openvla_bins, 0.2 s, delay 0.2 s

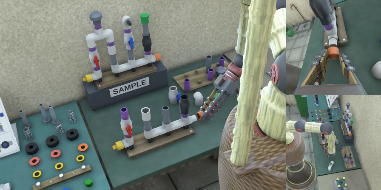R 270 77 1466, -57 81 11, -34 -36 87, 33. Base. Camera 1087, -9 -76 -65

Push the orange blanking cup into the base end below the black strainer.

128 128 128 128 128 128 3 128 128 128
